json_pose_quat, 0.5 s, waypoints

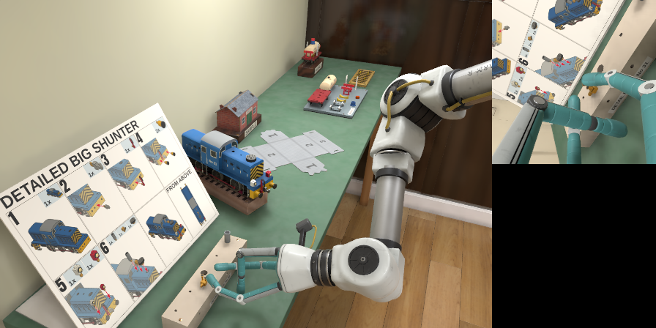R 566 -9 85, 93 8 -35, -35 5 -93, 46, tips 0 53 154, 15 9 200, -15 9 199. Base. Camera 241 507 676, 39 -77 -51, -89 -45 1
{"arm": {"position": [0.566, -0.009, 0.085], "rotation": [0.436, -0.581, 0.581, -0.368], "gripper": 0.046, "thumb": [0.000, 0.053, 0.154], "index": [0.015, 0.009, 0.200], "middle": [-0.015, 0.009, 0.199]}, "base": [0.000, 0.000, 0.000]}

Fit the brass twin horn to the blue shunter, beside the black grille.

{"arm": {"position": [0.571, -0.016, 0.085], "rotation": [0.255, -0.535, 0.776, -0.217], "thumb": [0.000, 0.053, 0.155], "index": [0.015, 0.008, 0.200]}}
